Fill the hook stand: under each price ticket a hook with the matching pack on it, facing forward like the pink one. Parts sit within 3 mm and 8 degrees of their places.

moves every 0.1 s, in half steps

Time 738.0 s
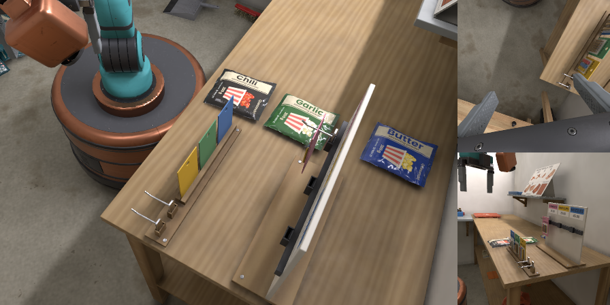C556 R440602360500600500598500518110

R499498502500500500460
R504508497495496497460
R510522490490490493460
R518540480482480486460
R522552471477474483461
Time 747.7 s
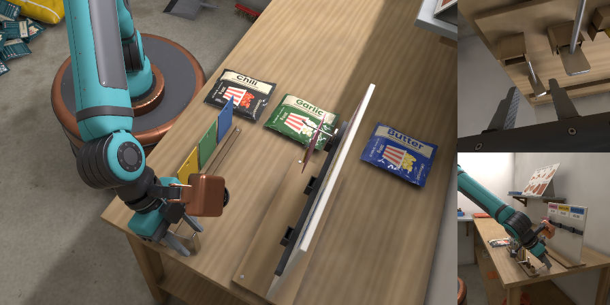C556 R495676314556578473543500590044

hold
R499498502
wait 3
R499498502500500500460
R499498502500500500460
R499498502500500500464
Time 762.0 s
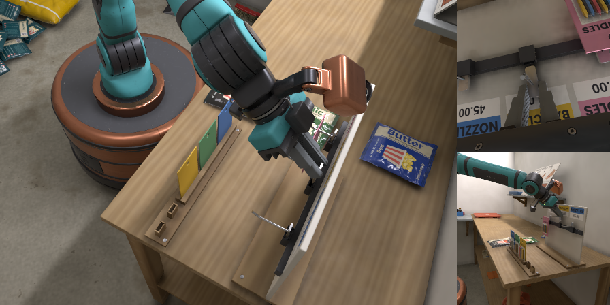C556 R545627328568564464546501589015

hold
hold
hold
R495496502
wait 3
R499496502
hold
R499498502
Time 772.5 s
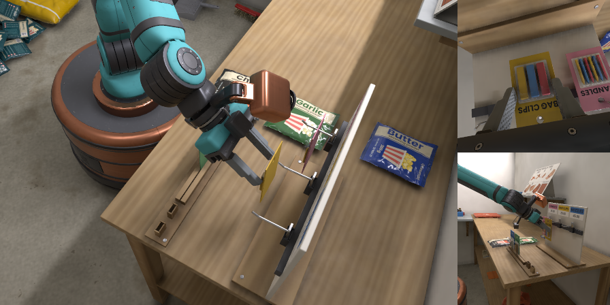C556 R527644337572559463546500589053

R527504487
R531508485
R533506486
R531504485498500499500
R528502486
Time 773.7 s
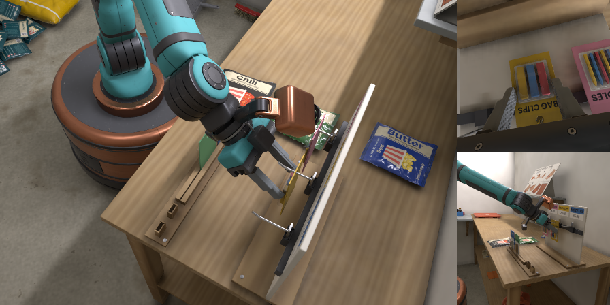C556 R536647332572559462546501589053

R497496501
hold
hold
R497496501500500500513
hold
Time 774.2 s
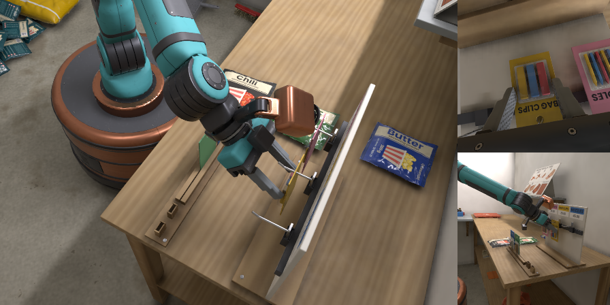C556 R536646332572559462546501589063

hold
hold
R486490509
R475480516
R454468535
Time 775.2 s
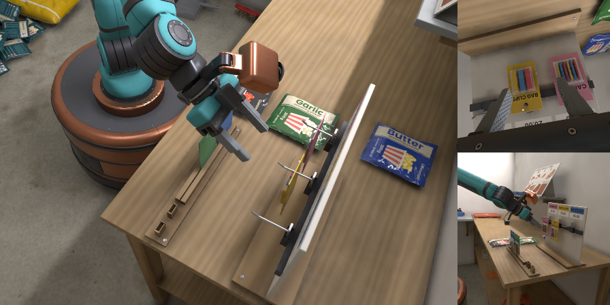C556 R521641351572559462546500589066

R443510619
R444514618501500503500
R442522614
R440532608
R437544598504498502500
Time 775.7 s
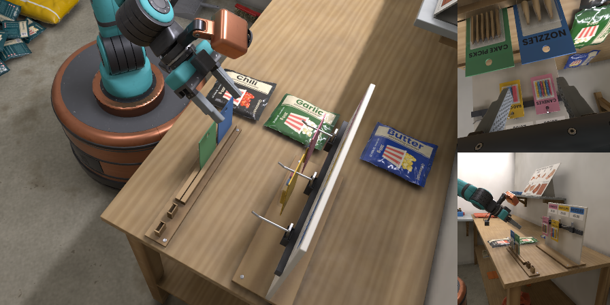C556 R510645373571559462546501589066

R437554584
R444558563
R453556545501500503500
R466546530
R477534517
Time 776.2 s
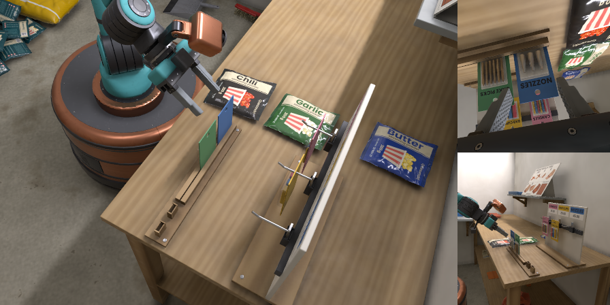C556 R498657387571561463546500589066

R486520509
hold
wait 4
R501498503
hold
hold
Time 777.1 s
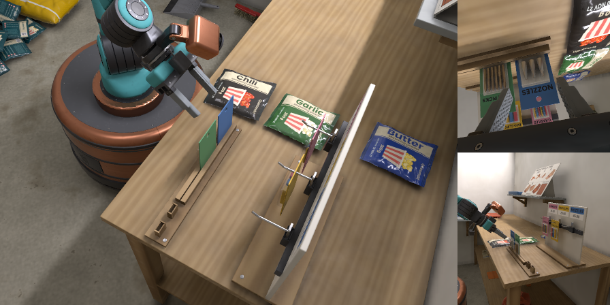C556 R497659387570561464546500589066

R511506497
R524516490
R536530483
R543536480
R539532482
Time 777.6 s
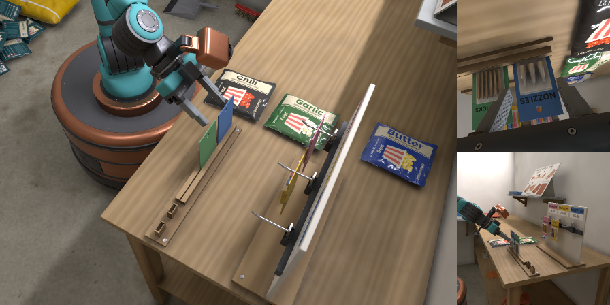C556 R503664384570561464546500589066

R530522486
R515512492
hold
R502500501
hold
hold
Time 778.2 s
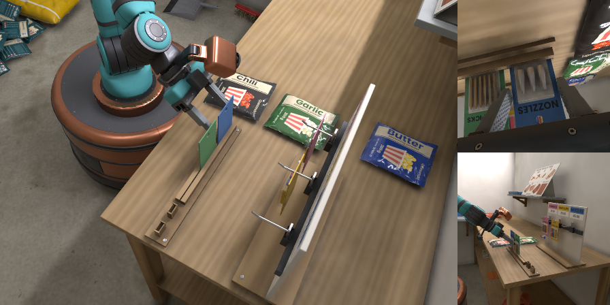C556 R506667383570561464546500589066

R499498502500500500497
hold
R499498502500500500497
hold
R499496502500500500497
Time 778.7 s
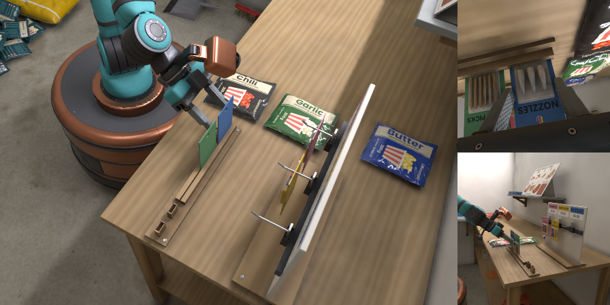C556 R506667383570561464546500589057

hold
R499496502500500500497
R499498502
R499498502500500500497
hold
R499498502500500500497
R499498502500500500497
R499498502500500500497
R499498502500500500497
hold
R499498502500500500497
R499488502
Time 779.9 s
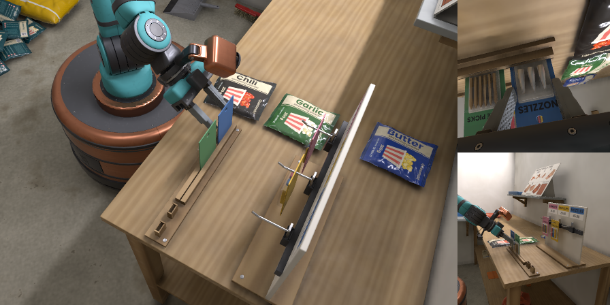C556 R506667383570561464546500589053

R499472502
R499450502
R500432500
R512426495
R531428485
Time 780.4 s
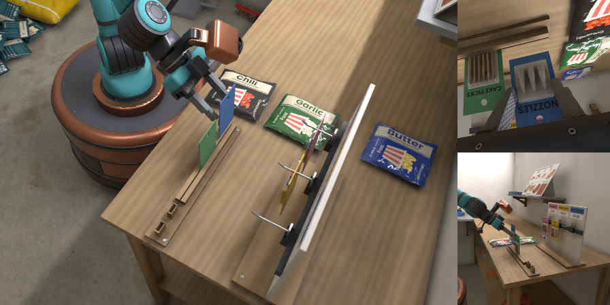C556 R507657383570561464546500589053

R545440467498500499500
R550454445
R539468426
R525478411
R506484399499500497500
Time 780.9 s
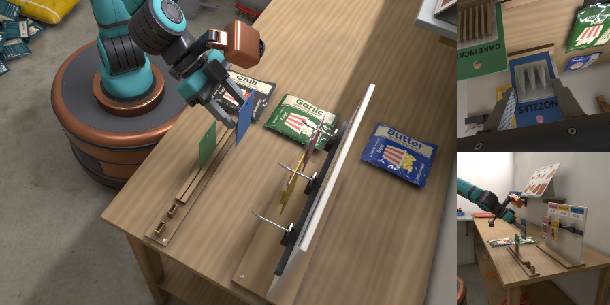C556 R515648369570561464546500589053

R495486391
R486488382
R484488373
R480488367
R481488365
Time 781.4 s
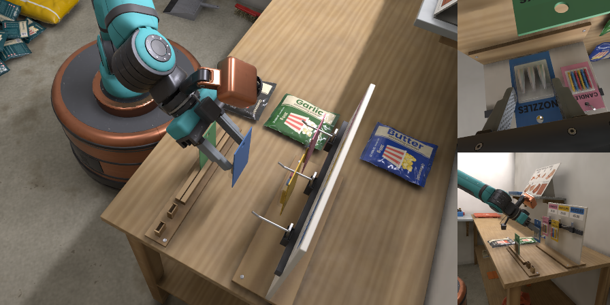C556 R513646345571560464546500589053

R482490372497500496500
R484490385
R491492402
R500492414
R512494431
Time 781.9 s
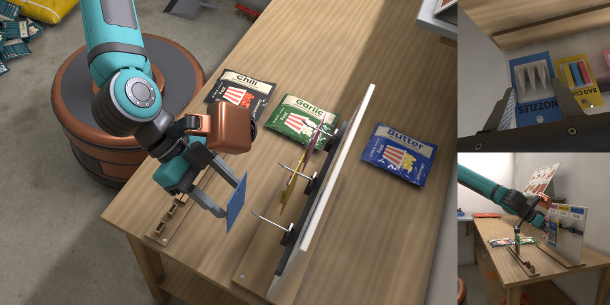C556 R511644320572559463545500589053

R520494450
R518494471
R511496488
hold
hold
hold
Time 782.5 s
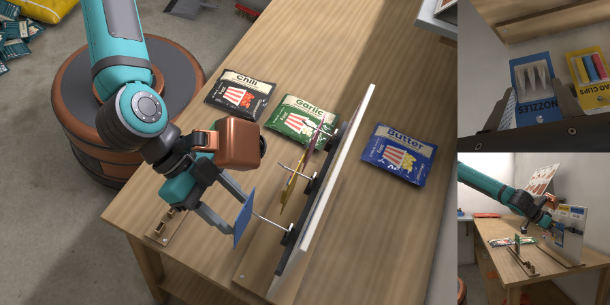C556 R514644314572559463546500589053

R511498497
R520500492
R530504486
R531508485
R532508483
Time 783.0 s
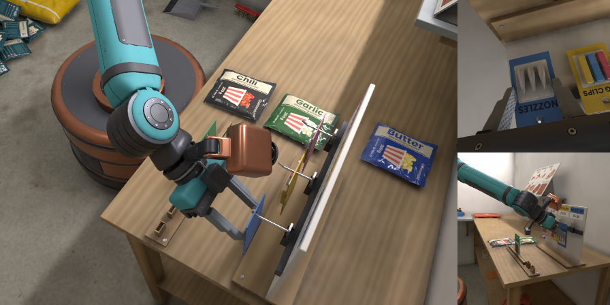C556 R518645312572559463546500589053

R532506483
R530502486
R524500490
R514498494
hold
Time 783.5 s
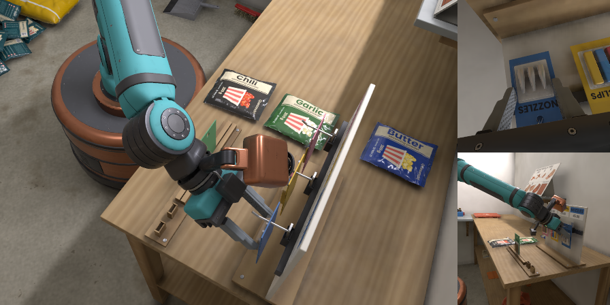C556 R524646309572559463546500589053

hold
hold
hold
R499498502
R499498502500500500513
hold
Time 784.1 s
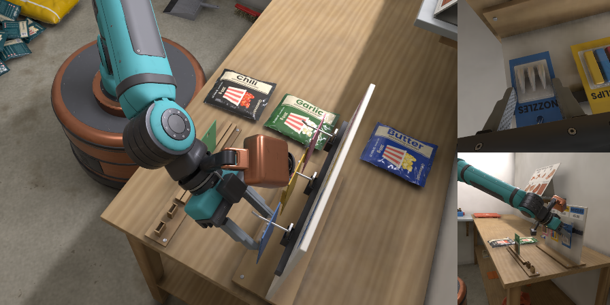C556 R524647309572559463546500589054

hold
hold
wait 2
R487488507500500500524
R475478514
R456460524
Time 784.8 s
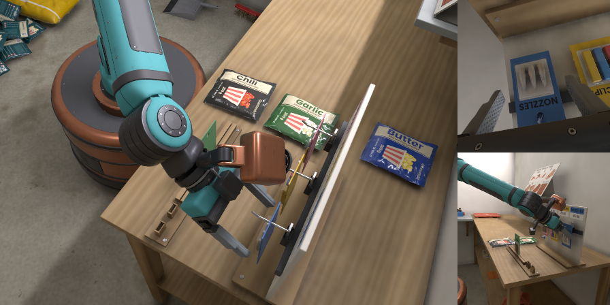C556 R522645310572559463546500589090

R442448532
R430440538
R425436539
R430442538
R440450532
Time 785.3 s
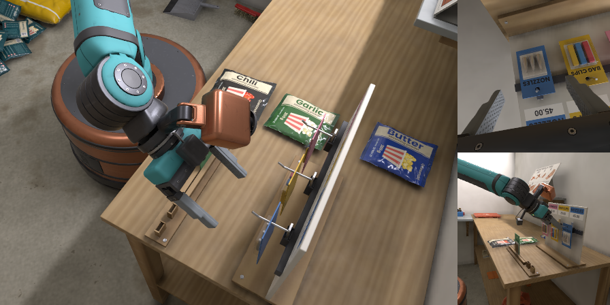C556 R508633317572559463546500589090

R456462524
R468474517
R481484510
hold
hold
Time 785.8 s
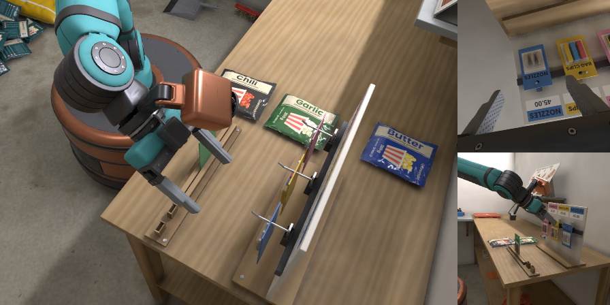C556 R502629320572559463546500589090

hold
hold
hold
hold
hold
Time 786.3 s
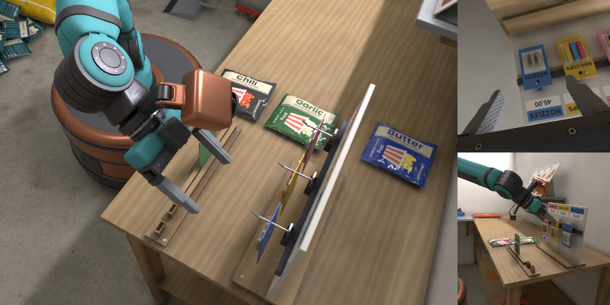C556 R502629320572559463546500589090

hold
hold
hold
hold
hold
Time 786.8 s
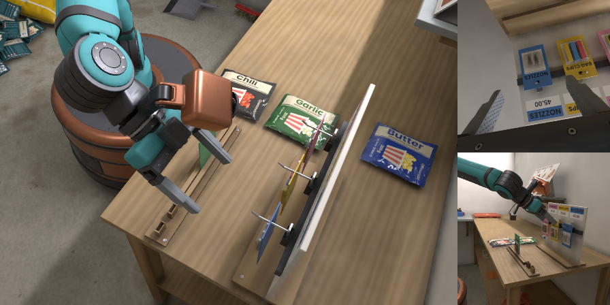C556 R502629320572559463546500589090

done
